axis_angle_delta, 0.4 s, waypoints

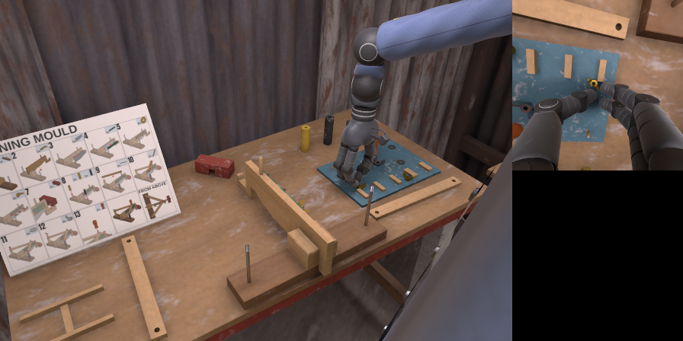R 697 -515 862, -8 10 -99, 2 100 9, 6, tips 0 -14 175, 15 14 177, -15 14 177. Base. Camera 58 247 1593, 67 -45 -59, -58 -82 -3

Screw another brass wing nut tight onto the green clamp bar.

position: 0.0 0.1 -0.8; rotation: 0.13 0.12 0.99 0.5; gripper: 0.0; thumb: 0.0 0.4 0.1; index: 0.0 -0.5 0.1; middle: 0.0 -0.5 0.1
base: 0.0 0.0 0.0
